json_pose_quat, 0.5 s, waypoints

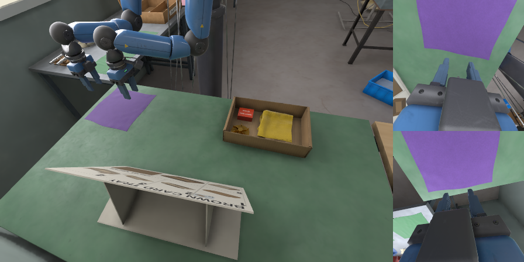R 503 -95 114, 0 0 -100, 88 47 0, 44. L 407 86 114, 0 0 -100, -88 -47 0, 44. Base. Camera 563 770 578, -36 -53 -76, -76 64 -9
{"right": {"position": [0.503, -0.095, 0.114], "rotation": [0.002, -0.516, -0.856, -0.001], "gripper": 0.044}, "left": {"position": [0.407, 0.086, 0.114], "rotation": [0.001, -0.857, 0.516, 0.002], "gripper": 0.044}, "base": [0.000, 0.000, 0.000]}

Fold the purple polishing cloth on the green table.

{"right": {"position": [0.506, -0.102, 0.014]}, "left": {"position": [0.409, 0.081, 0.015]}}
